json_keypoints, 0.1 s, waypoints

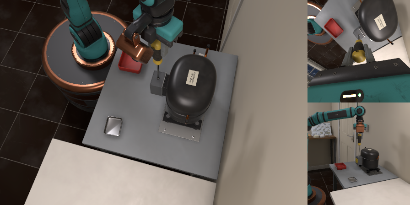R 645 -125 311, 1 0 -100, 100 -1 1, 31. Camera 876 -419 864, -24 27 -93, 79 61 -3
{"arm": {"points": [644.7, -125.0, 431.3, 619.9, -124.8, 311.1, 670.9, -125.5, 311.4]}}

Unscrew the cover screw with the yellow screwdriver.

{"arm": {"points": [642.7, -124.7, 427.1, 626.9, -137.8, 307.1, 660.2, -113.0, 307.1]}}
